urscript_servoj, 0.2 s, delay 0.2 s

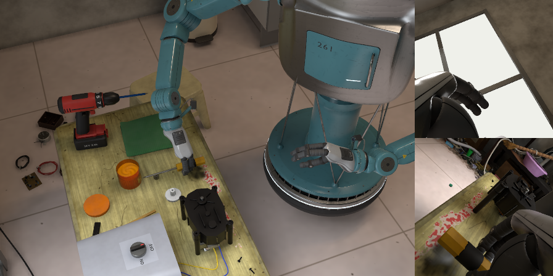R joints 19 59 -30 92 82 -34 -46, 466 -352 58, 0 0 -100, 71 71 0, 19, tips 16 28 124, 22 62 125, 5 62 126. L joints 15 29 -41 104 -18 25 52, 435 -10 222, 33 -85 -41, -41 26 -87, 60, tips 15 -10 124, 21 -84 125, 4 -84 125. Torso joints 109. Camera 1331 165 1314, -59 -30 -75, -42 90 -3
servoj([0.3292, 1.0330, -0.5257, 1.6080, 1.4378, -0.5967, -0.7967]) # right
rq_move(204) # right
set_thumb([0.016, 0.028, 0.124]) # right
set_index([0.022, 0.062, 0.125]) # right
set_middle([0.005, 0.062, 0.126]) # right
servoj([0.2568, 0.5044, -0.7241, 1.8154, -0.3218, 0.4410, 0.9125]) # left
rq_move(97) # left
set_thumb([0.015, -0.010, 0.124]) # left
set_index([0.021, -0.084, 0.125]) # left
set_middle([0.004, -0.084, 0.125]) # left
set_torso([0.109])

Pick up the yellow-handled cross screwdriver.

servoj([0.2935, 1.2200, -0.4488, 1.8393, 1.4273, -0.6350, -0.5808]) # right
rq_move(243) # right
set_thumb([0.017, 0.048, 0.118]) # right
set_index([0.020, 0.050, 0.121]) # right
set_middle([0.005, 0.055, 0.123]) # right
servoj([0.3801, 0.4008, -0.7616, 1.5956, -0.3222, 0.7326, 0.8875]) # left
set_thumb([0.015, -0.009, 0.124]) # left
